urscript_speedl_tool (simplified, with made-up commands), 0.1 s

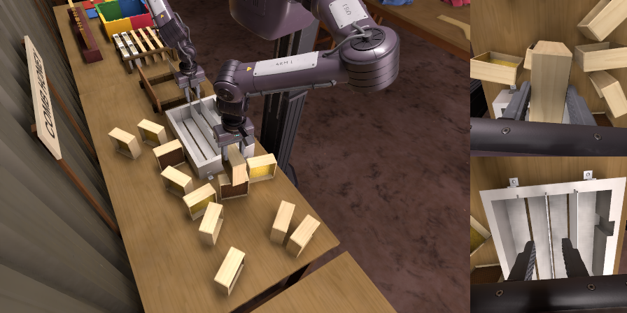R -173 732 908, 0 100 0, 87 0 48, 34. L -1 663 543, 0 100 -1, -93 -1 -38, 45. Base. Camera 908, 1 78 62, 100 -1 0

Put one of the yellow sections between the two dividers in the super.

right: speedl(in_tool([0.204, -0.100, -0.022, 0.00, 0.00, 0.00]), a=5)
right: rq_move(175)
left: speedl(in_tool([-0.218, -0.037, 0.011, 0.00, 0.01, -0.12]), a=5)
left: rq_move(174)
set_base([0.000, 0.000, 0.00])
